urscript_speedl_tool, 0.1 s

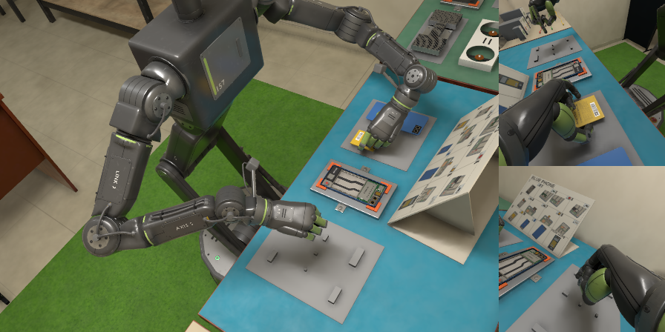R -4 906 540, 45 87 18, 86 -38 -35, 0, tips 21 44 80, 18 46 124, 6 44 74, -10 40 66, -22 39 60. L 160 988 846, -34 91 23, 57 0 82, 41, tips 15 -8 117, 15 -85 118, 6 -44 74, -10 -40 66, -22 -39 60. Base. Camera 1010, -14 77 62, 98 18 0

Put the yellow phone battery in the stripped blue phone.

speedl(in_tool([0.000, 0.000, 0.000, 0.00, 0.00, 0.00]), a=5) # right
rq_move(255) # right
set_thumb([0.000, 0.000, 0.000]) # right
set_index([0.004, 0.019, 0.007]) # right
set_middle([0.000, 0.000, 0.000]) # right
set_ring([0.000, 0.000, 0.000]) # right
set_little([0.000, 0.000, 0.000]) # right
speedl(in_tool([-0.002, 0.000, 0.006, 0.00, 0.00, 0.00]), a=5) # left
rq_move(146) # left
set_thumb([0.000, 0.000, 0.000]) # left
set_index([0.000, 0.000, 0.000]) # left
set_middle([0.000, 0.000, 0.000]) # left
set_ring([0.000, 0.000, 0.000]) # left
set_little([0.000, 0.000, 0.000]) # left
set_base([0.000, 0.000, 0.00])
